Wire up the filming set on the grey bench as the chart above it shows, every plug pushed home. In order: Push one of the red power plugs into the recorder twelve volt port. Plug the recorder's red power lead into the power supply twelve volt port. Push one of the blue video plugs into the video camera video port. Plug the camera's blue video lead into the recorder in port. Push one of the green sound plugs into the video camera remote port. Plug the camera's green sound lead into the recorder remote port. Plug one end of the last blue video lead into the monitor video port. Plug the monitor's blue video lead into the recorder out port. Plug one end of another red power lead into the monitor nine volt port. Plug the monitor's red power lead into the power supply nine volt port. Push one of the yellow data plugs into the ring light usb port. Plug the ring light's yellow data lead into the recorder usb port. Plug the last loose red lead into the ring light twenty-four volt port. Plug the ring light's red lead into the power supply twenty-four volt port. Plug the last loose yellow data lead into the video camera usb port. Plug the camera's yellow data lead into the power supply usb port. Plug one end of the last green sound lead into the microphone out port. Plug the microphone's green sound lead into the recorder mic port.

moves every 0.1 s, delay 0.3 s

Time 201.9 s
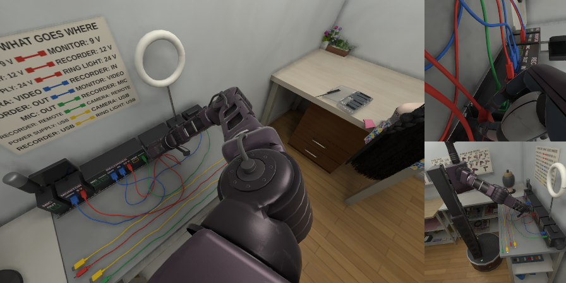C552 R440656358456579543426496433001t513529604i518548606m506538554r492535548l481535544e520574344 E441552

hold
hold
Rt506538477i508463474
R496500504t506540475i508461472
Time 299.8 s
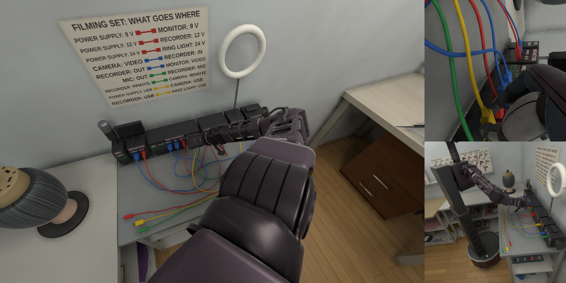C552 R481656372472577557408496460005t511528605i513553605m506537553r492536547l482535543e559580332 E441552

hold
R499500502499502501500
R498500504499505502500
R498499505
R497499504500502501500
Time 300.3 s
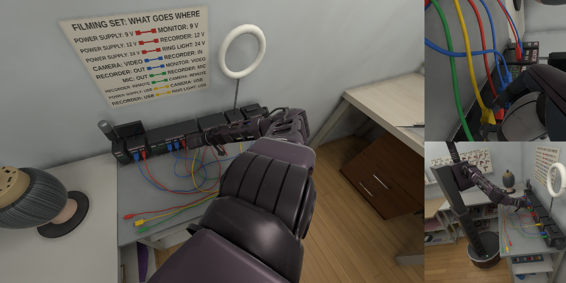C552 R481656372472577557408496460005t511527605i513553605m506537556r492535549l482535545e559580332 E441552

R497500504
R497500503
R497500502t500508498
Rt500509498i501492498
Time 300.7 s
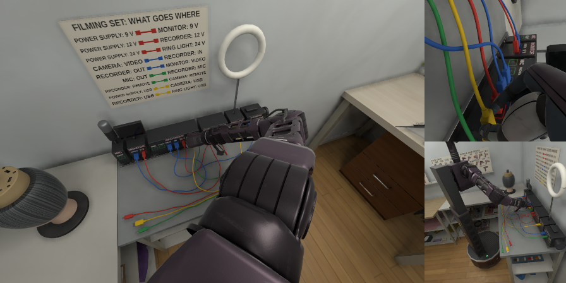C552 R481656374473577557407494465005t511527605i513553605m506537556r492535550l482535545e558581331 E441552

Rt500510497i501491498m500500499r500501499l501500499
Rt500511497i501490497m500500498
Rt501512496i502489496r500501498l500500498
Rt501513496i502487496m500500498
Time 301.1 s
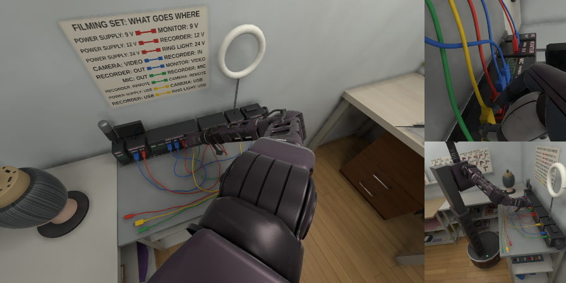C552 R480656374473577557407493465005t512527605i513553605m506537556r492535550l482535545e557582332 E441552

hold
hold
hold
hold
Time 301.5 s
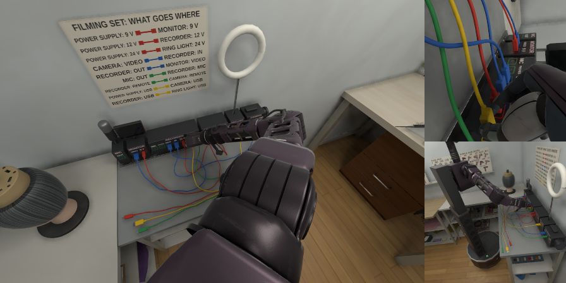C552 R480656375473577557407493465004t512528605i513552605m506537554r492536548l482535543e557582332 E441552

hold
hold
R499500502t501516495i502485495
R499500504t502525490i504477490m500500501
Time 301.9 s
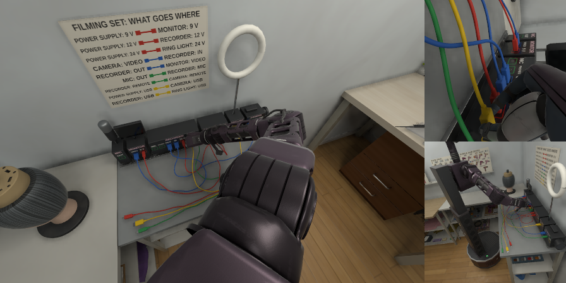C552 R480656375473577557407493465004t512528605i513552605m506537553r492536547l482535543e557582332 E441552

R498499506t503529486i505472486
R498499506t503529486m500501500
R498500505
R498500505i504472486
hold
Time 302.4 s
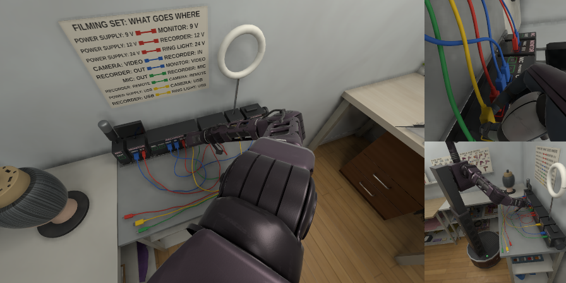C552 R480656376473577557407493465003t512529604i514552605m506537554r492536547l482535543e557582332 E441552

hold
R498500505t504533483i505468482l500501500
R498500506t504534482i506467481
R498500507t504534481i506467480
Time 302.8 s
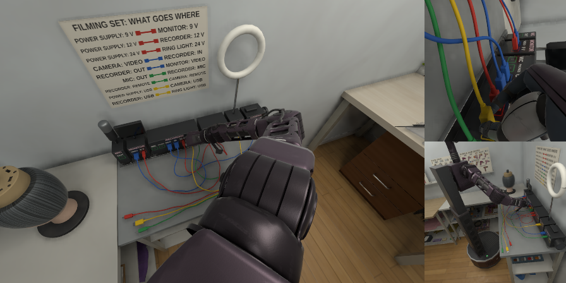C552 R480656376473577557407493465003t512529604i514552605m506538553r492536547l482535543e556582333 E441552

R497500507
R497500508i506467481
hold
R497501508
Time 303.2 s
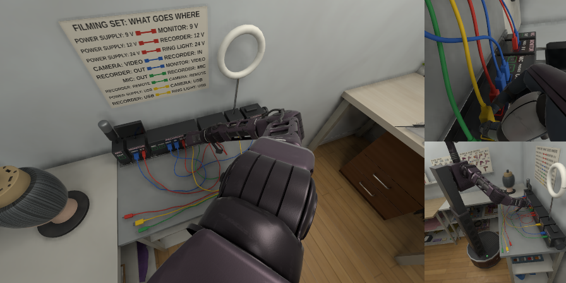C552 R479656376472578557407493465003t512529604i514552605m506538553r492536547l481535543e556582333 E441552

R498501505
R498500506
hold
R498500506
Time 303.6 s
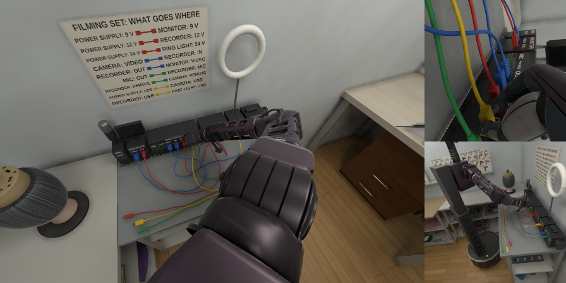C552 R479656377473577557407493465003t512530604i514552605m506538553r492536547l481535543e556582333 E441552

hold
hold
R498500501
R499500497t501526488i504473487
R499500497t500510497i501490497
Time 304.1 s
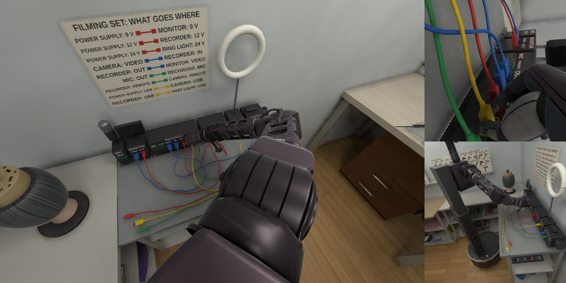C552 R479656378472577557407493465003t513530604i514552605m506538553r492536547l481535543e555582333 E441552

Rt501499500i500501500
R498499498t501497500i500503500
Rt501497500i500504500
hold
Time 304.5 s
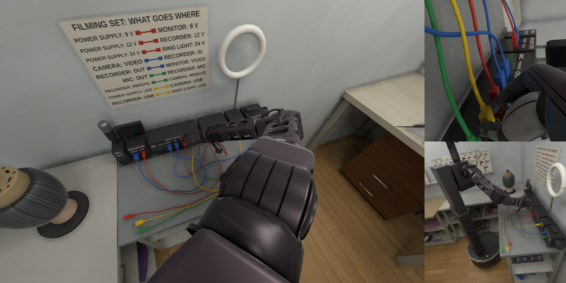C552 R479656376473577557406493465005t512528605i514553605m506538553r492536547l481535543e556582332 E441552

Ri500499500
Rt500500499i500498500
R500499499
R501494497
R502488494
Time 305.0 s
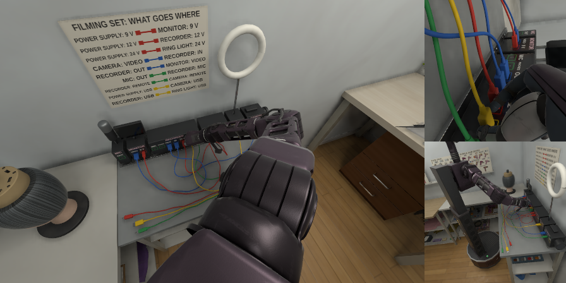C552 R479656376473577558407493465010t513525605i513556605m506538553r492536547l481535543e556582332 E441552

R504482487t500498500m500500501r500500501l500500501
R505478479t500497501i500502500m500499504l501498502
R501478469i499502500m500498506r500498505l501498505
R494481461m500499506r500499504l500499503
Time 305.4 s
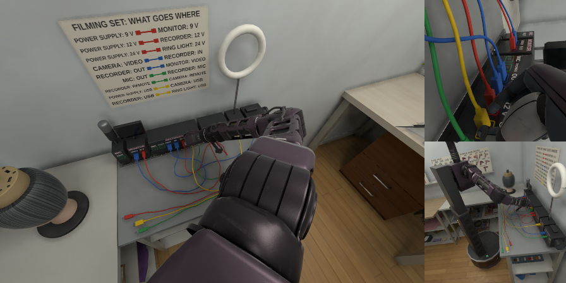C552 R479654376473577557407493465009t513525604i514555605m506538553r492536547l481535543e558580333 E441552

R487486456m500500502r500499502l500500501e501485505
R483490454m500500502r500500502l500500501e495492506
R481491453e494500504
R481491453e494510500
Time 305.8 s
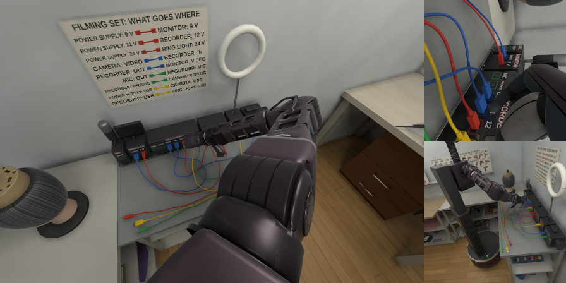C552 R480645363473577558407493465012t513522605i513556605m506536559r492534551l482534547e563571333 E441552

R481491452m499500502r500500502l500500501
R481491454l500500501
R484493461l500500501
R488495471r500499501l501499502
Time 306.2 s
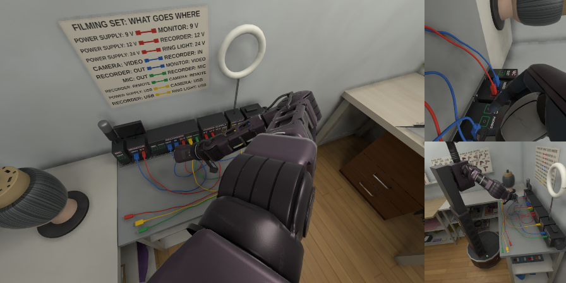C552 R474641346473577558406493465012t513522605i513557605m506536560r492534553l482534548e561570335 E441552

R493497483
hold
hold
hold
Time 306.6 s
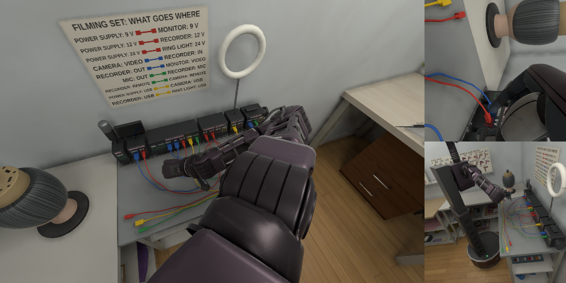C552 R467638327473577558406493465012t513522605i513557605m505536562r492534555l482533549e559580332 E441552

hold
hold
R499501500
R498501500
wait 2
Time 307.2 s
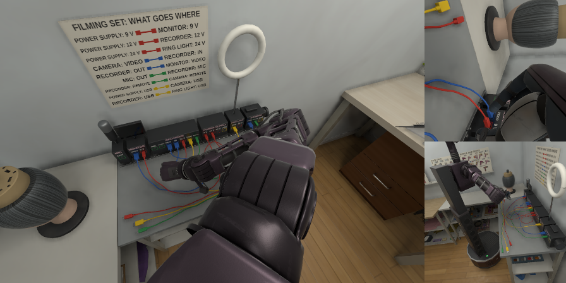C552 R467638326473577558407493465012t513522605i513557605m505536562r492533556l482532550e558581332 E441552

hold
B499498496
B497494484
B493487467
B490481451
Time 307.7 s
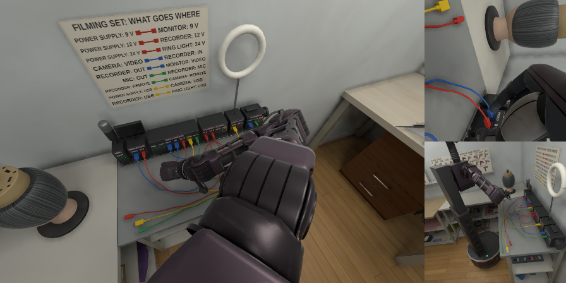C552 R466638326473577557407493465012t513522605i513557605m505536562r492533556l482532550e558581332 E441552

B487477440
B486475436
B486476437
B488478442
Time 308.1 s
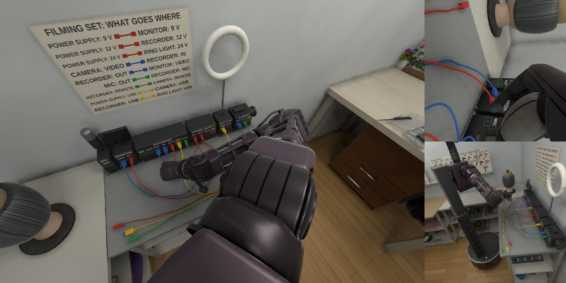C552 R467638327473577558406493465012t513522605i513557605m505536562r492533556l482532550e559581332 E441552

B490482453
B493488469
B497495486
hold
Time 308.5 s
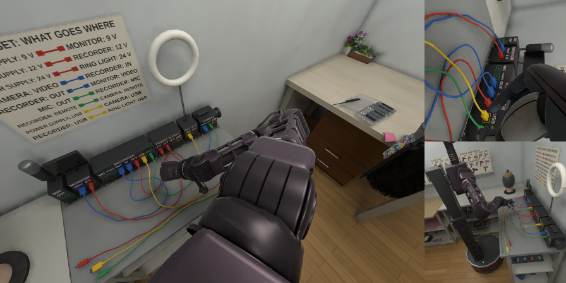C552 R466638326473577557407493465012t513522605i513557605m505536562r492533556l482532550e558581331 E441552

R497500499
hold
hold
hold
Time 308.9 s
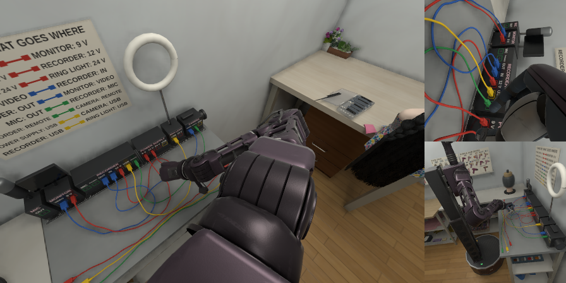C552 R466638326472577557407493465012t513522605i513557605m505536562r492533556l482532550e557581331 E440552

hold
hold
hold
R499500500500501501500
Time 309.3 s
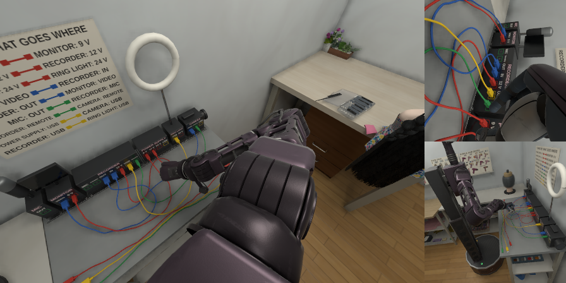C552 R466638326473577557407493465012t513522605i513557605m505536562r492533556l482532550e558581332 E441552

R497499500499504502500e503508494
R496498502498508504500e506517486
R499499506498513505500e510524477
R506500512498519505500e514529467
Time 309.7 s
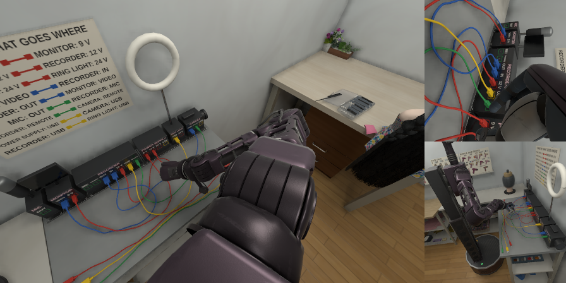C552 R467638326473577558407493465012t513522605i513557605m505536562r492533556l482532550e558581332 E441552

R517502519498525504500e518531457
R533506525498530502500e523529448
R552510529498533499500e526523441
R567512528499534496500e526516439
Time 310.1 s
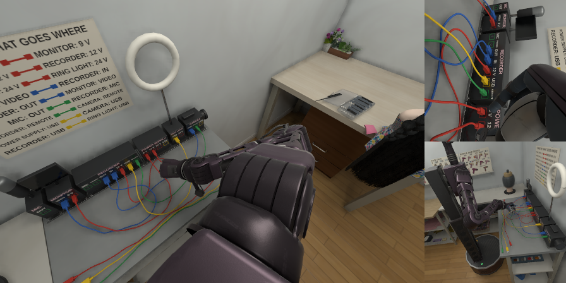C552 R466637328477577559403486479012t513522605i513557605m505536562r492533556l482532550e562590323 E441552

R577512524500534493500e524509439
R579510517500531491500e519503445
R571507510500525490500e515498455
R552504504500518492500e509498469
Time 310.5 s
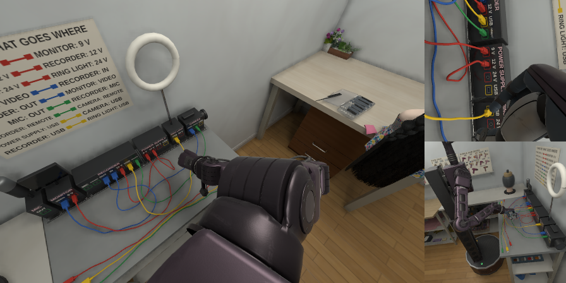C552 R483640340501580560404485522012t513522605i513557605m505536562r492533556l482532550e573600300 E441552

R528502501501510495500
R509500500
hold
hold
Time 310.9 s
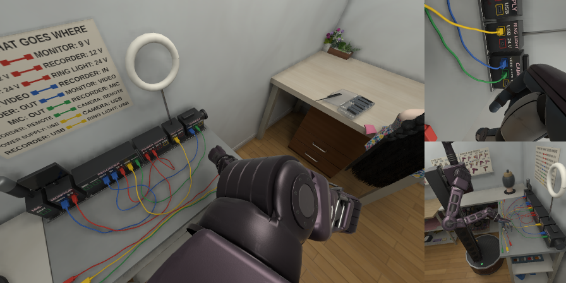C552 R517644347535578552420496560012t513522605i513557605m505536562r492533556l482532550e580599282 E441552

hold
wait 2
R498500500
hold
hold
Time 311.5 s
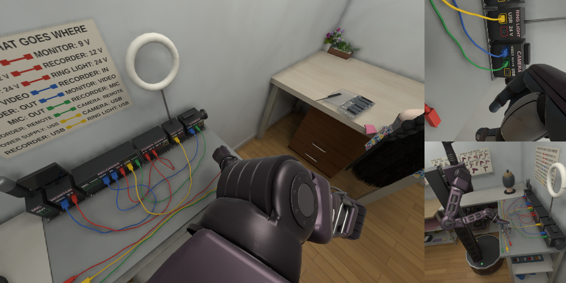C552 R519644347538577552422497562012t513522605i513557605m505536562r492533556l482532550e580599280 E441552

hold
R500511501
R501523504
R502535507
R503541507
R502537504
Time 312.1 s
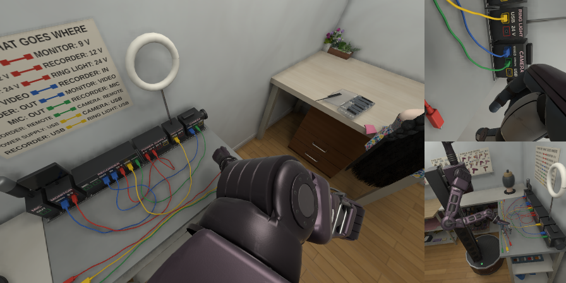C552 R520647347538577552422497562012t513522605i513557605m505536562r492533556l482532550e580600280 E441552

R500528502
R499520500
R499515499t500506500i500495500
R499508500
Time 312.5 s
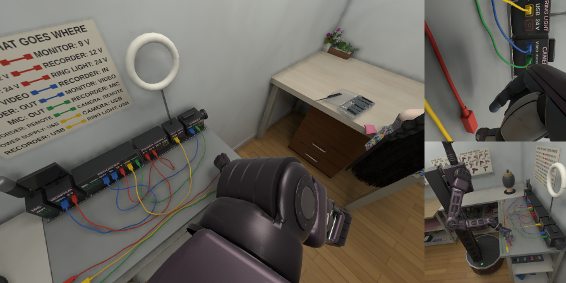C552 R521663350538576552422497562012t513522605i513557605m505536562r492533556l482532550e575605278 E441552

R499503500t500506500i500494500
R500502500t501506500i501494500
Rt502507500i501494500
Ri501493500
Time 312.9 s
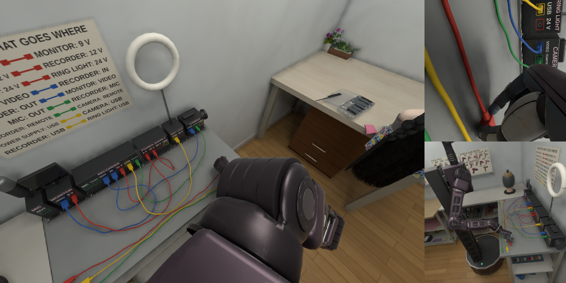C552 R521668350538576552422497562006t511526605i513553606m505536562r492533556l482532550e572608276 E441552

Rt502506498i501494498
R500502500t502511496i502490496m500500498r500500498l500500498
Ri502489495m501500497
Rt502512497i502487496r500500497l501500498
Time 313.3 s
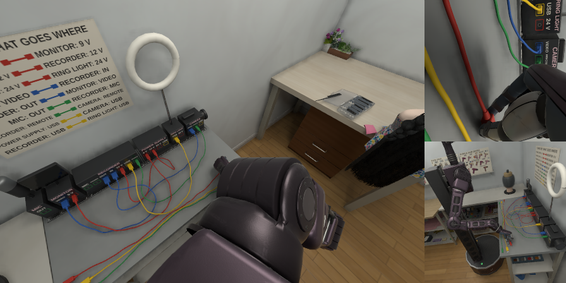C552 R521668351538576552422497562002t511528606i513550607m505536562r492533556l482532550e572608277 E441552

Rm500500497l501500498
Rm500500497r500500498
R500496499t502514496i503485495r500500498l500500498
R500486499499499499500t502514495i503484494m500500497r500500498l500500498
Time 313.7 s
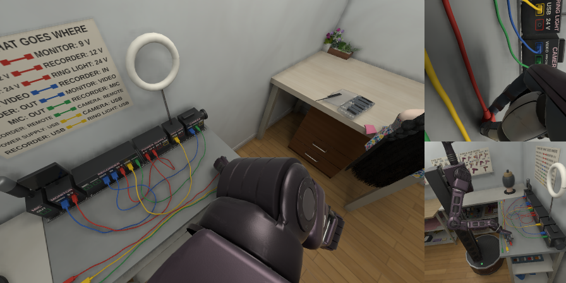C552 R521668351538576552422497562001t511530605i513550606m506536559r492533553l483532548e572608276 E441552

R498475498500495500500t502513496i502486495r500500498
R496468495500488500500t502509497i501490497m500500498r500500498l500501498e525473515
R495466492500483500500t502509497i501492497m500501499r499501499l500501499e529465520
R493467492500481500500i501491497e528462523
